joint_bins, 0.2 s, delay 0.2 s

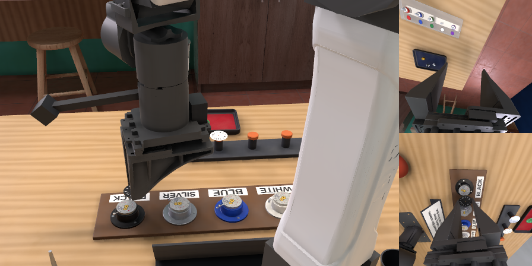R joints 27 -2 121 61 90 109, 279 -138 858, 0 1 -100, 99 14 0, 27. L joints 0 22 79 77 90 2, 395 296 913, 3 0 -100, -4 100 0, 75. Camera -127 -162 1194, 83 -12 -54, -15 -99 -1

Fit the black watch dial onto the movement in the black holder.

133 130 129 125 129 133 87 128 128 128 128 128 128 255
